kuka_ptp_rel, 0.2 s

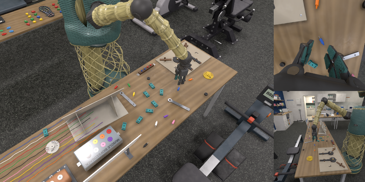R joints 130 33 6 98 -44 -37 -10, 735 -442 111, 0 1 -100, 42 -91 -1, 46. Torso joints 688. Base. Camera 532 -1453 1232, -8 61 -79, 99 14 0

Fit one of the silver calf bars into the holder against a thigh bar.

PTP_REL {A1 0.25, A2 0.94, A3 -3.50, A4 -2.75, A5 4.31, A6 -0.01, A7 8.60}
